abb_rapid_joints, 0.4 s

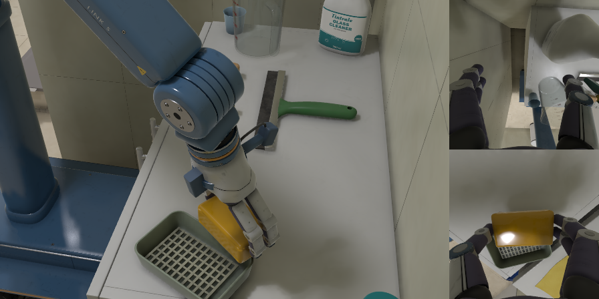R joints 126 44 75 -16 -42 15, 569 -488 80, 15 17 -97, 74 -67 -1, 93, tips 0 -57 145, 12 53 147, -12 53 147. L joints 125 0 67 0 -57 90, 659 224 180, 0 0 -100, 0 -100 0, 126, tips 0 75 145, 12 -74 147, -12 -74 147. Torso joints 745. Camera 637 -953 615, -13 74 -66, 98 18 0
T_ROB_R: MoveAbsJ [125.5,44.3,75.1,-15.7,-41.6,15.3], vmax, fine, tool0;
T_ROB_R: g_MoveTo 92.8;
T_ROB_R: Set_thumb [0.0,-56.9,145.5];
T_ROB_R: Set_index [11.5,53.0,146.5];
T_ROB_R: Set_middle [-11.5,53.1,146.7];
T_ROB_L: MoveAbsJ [125.3,0.0,67.1,0.1,-57.4,89.9], vmax, fine, tool0;
T_ROB_L: g_MoveTo 126.1;
T_ROB_L: Set_thumb [0.0,75.2,145.4];
T_ROB_L: Set_index [11.5,-74.1,146.5];
T_ROB_L: Set_middle [-11.5,-74.1,146.5];
Set_torso [744.8];

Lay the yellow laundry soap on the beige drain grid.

T_ROB_R: MoveAbsJ [130.7,53.6,77.5,-25.7,-46.0,4.1], vmax, fine, tool0;
T_ROB_R: g_MoveTo 78.3;
T_ROB_R: Set_thumb [0.0,-42.1,145.9];
T_ROB_R: Set_index [11.5,41.6,146.7];
T_ROB_R: Set_middle [-11.5,41.7,146.8];
T_ROB_L: MoveAbsJ [125.2,0.1,67.0,0.0,-57.3,89.9], vmax, fine, tool0;
